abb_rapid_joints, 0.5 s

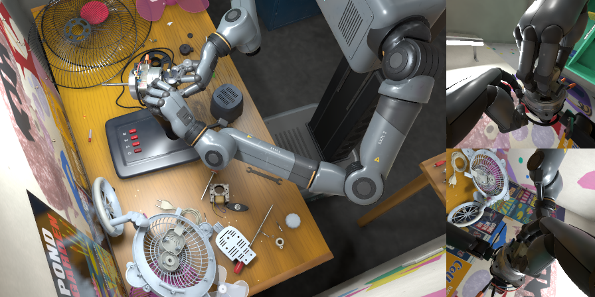R joints 31 35 -56 122 -17 -54 -17, 576 9 408, 94 -20 -28, 21 98 -1, 29, tips 16 24 123, 26 70 125, 6 70 126, -14 43 57. L joints 28 46 -43 98 16 19 23, 645 42 423, 65 -66 -38, -7 44 -89, 3, tips 17 -32 108, 25 -60 108, 6 -44 75, -13 -41 66. Torso joints 770. Base. Camera 675 587 1384, -16 -35 -93, -94 33 4
T_ROB_R: MoveAbsJ [30.8,35.2,-55.7,121.5,-16.8,-54.1,-17.2], vmax, fine, tool0;
T_ROB_R: g_MoveTo 29.3;
T_ROB_R: Set_thumb [15.7,24.1,123.2];
T_ROB_R: Set_index [25.6,70.1,125.3];
T_ROB_R: Set_middle [5.6,69.8,125.7];
T_ROB_R: Set_ring [-13.6,43.1,56.5];
T_ROB_L: MoveAbsJ [28.2,45.9,-42.8,98.4,16.2,19.4,23.0], vmax, fine, tool0;
T_ROB_L: g_MoveTo 3.2;
T_ROB_L: Set_thumb [17.4,-32.1,107.6];
T_ROB_L: Set_index [25.1,-59.7,108.0];
T_ROB_L: Set_middle [5.6,-43.9,74.9];
T_ROB_L: Set_ring [-13.1,-40.6,66.3];
Set_torso [770.0];
Set_base [0.0,0.0,0.0];

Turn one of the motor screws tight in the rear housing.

T_ROB_R: MoveAbsJ [30.5,35.5,-55.5,122.0,-16.9,-54.4,-17.1], vmax, fine, tool0;
T_ROB_R: g_MoveTo 14.4;
T_ROB_R: Set_thumb [26.0,80.2,89.2];
T_ROB_R: Set_index [22.8,36.6,111.7];
T_ROB_R: Set_middle [5.6,36.8,108.7];
T_ROB_R: Set_ring [-13.5,43.1,56.5];
T_ROB_L: MoveAbsJ [29.3,44.7,-43.2,98.0,16.1,18.1,22.8], vmax, fine, tool0;
T_ROB_L: g_MoveTo 4.1;
T_ROB_L: Set_thumb [17.4,-32.0,107.7];
T_ROB_L: Set_index [25.0,-61.5,110.0];
T_ROB_L: Set_middle [5.6,-43.7,75.2];
T_ROB_L: Set_ring [-13.2,-40.5,66.4];
